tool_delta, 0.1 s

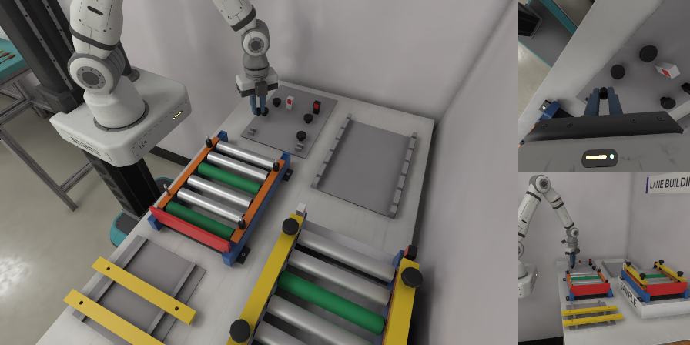R -19 579 725, 0 100 0, 94 0 35, 15. Base. Camera 1501, -2 78 63, 100 3 0

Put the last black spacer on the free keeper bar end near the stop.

R484478454500501496485 B500500500
